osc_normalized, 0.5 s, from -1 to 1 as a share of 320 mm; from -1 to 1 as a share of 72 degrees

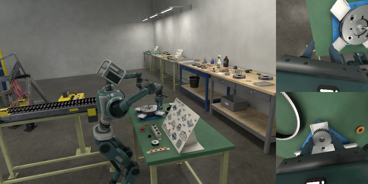R 502 -14 115, -1 1 -100, -75 -66 0, 55. L 422 301 196, 10 -6 -99, -45 -89 1, 47. Base. Camera -171 -1617 819, 26 92 -29, 95 -30 -8

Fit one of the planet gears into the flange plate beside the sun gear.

[0.005, 0.034, -0.107, 0.000, 0.002, -0.028, 0.17, -0.002, 0.324, 0.009, 0.034, 0.057, -0.049, 0.14, 0.000, 0.000, 0.000]
